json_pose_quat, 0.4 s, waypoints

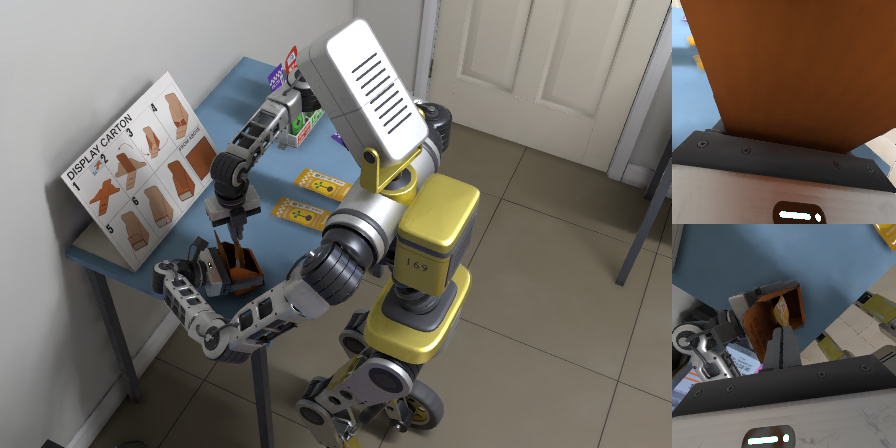R 372 68 931, 0 -1 -100, -62 -79 1, 2. L 354 49 804, -60 -75 -27, -78 62 0, 83. Base. Camera -369 1041 2363, 29 -59 -76, -88 -47 2
{"right": {"position": [0.372, 0.068, 0.931], "rotation": [0.003, 0.945, -0.326, 0.000], "gripper": 0.002}, "left": {"position": [0.354, 0.049, 0.804], "rotation": [0.544, 0.348, -0.717, 0.262], "gripper": 0.083}, "base": [0.000, 0.000, 0.000]}

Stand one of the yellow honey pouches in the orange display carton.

{"right": {"position": [0.371, 0.067, 0.921], "rotation": [0.002, 0.945, -0.326, 0.000], "gripper": 0.000}, "left": {"position": [0.355, 0.049, 0.804], "rotation": [0.543, 0.349, -0.718, 0.262], "gripper": 0.078}}
